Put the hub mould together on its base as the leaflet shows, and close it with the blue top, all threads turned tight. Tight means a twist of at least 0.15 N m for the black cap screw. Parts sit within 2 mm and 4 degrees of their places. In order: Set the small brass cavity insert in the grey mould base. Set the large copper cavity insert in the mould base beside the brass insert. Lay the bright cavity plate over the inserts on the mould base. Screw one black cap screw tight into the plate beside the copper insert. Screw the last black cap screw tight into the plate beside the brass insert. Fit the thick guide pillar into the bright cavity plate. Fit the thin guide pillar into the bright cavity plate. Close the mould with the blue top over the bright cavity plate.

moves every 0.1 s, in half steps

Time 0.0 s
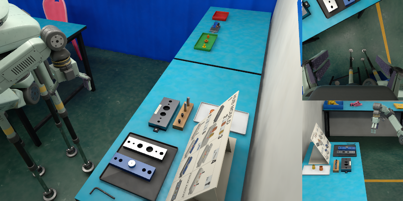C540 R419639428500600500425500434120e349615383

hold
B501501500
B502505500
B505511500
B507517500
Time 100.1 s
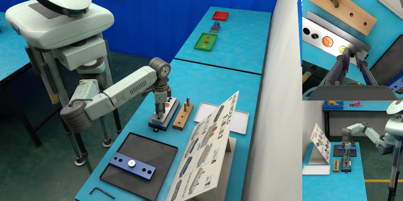C540 R506684447500600500509500400017e431639398

hold
hold
hold
R498502499500508500500
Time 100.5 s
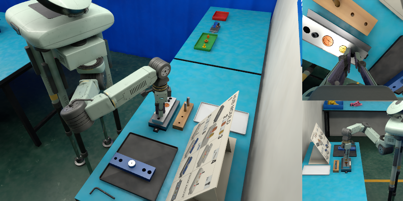C540 R506684447500600500511500401010e431639398

R500502500500548500500e490474506
R500502500500590500500
R500502500500612500500
R500502500500618500500
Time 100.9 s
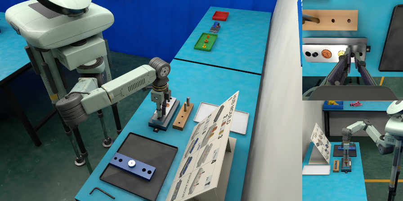C540 R506684446500600500450500413009e429632399

R499502502500618500500e493480508
R499502502500616500500e495490504
R499502502500616500500e502500501
R501502503500614500500e503502499
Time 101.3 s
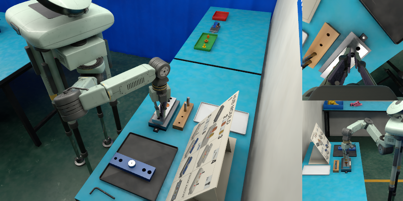C540 R505684447500600500405500469009e427628401

R502502501500618500500e502498501
R502502501500618500500e504506498
R502502501500618500500e500500500
R502502501500616500500e503502499
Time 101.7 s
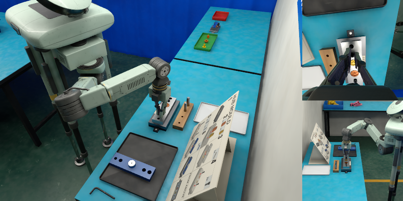C540 R505684447500600500419500559009e428629401

R502502501500618500500e501502498
R502502501500618500500e501502498
R502502501500618500500e502506497
R502502501500618500500e500500500
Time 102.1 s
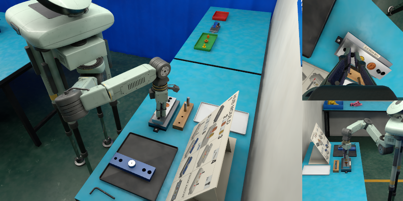C540 R506684447500600500491500600009e428629401

R502502501500616500500e499504497
R502502501500618500500e498500499
R502502501500618500500e501504498
R502502501500618500500e499496502
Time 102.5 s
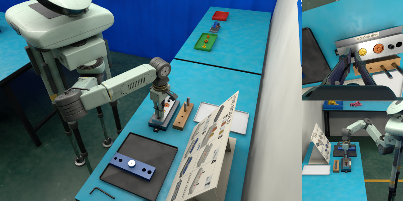C540 R506684447500600500561500579009e428629401

R500502500500616500500e498500499
R500502500500616500500e499504497
R500502500500616500500e500500500
R499504502500610500500e502510497
